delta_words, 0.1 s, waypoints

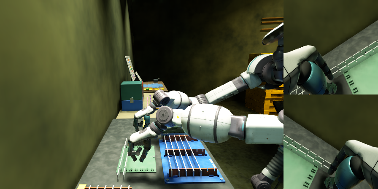R -25 469 1109, -11 99 1, -99 -11 3, 0, tips 21 43 153, 24 73 155, 9 54 93. L -35 469 786, -11 99 0, 99 11 -3, 1, tips 21 -43 153, 24 -74 155, 9 -54 93. Base. Camera 558, -1 20 98, 100 4 0

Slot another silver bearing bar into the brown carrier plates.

R left 51 down 11 near 1 tipleft 1 close 1t500501499i500500500m500500500 L left 51 down 10 near 3 tipaway 0 open 1t500500500i500500500m500500500 B500501500
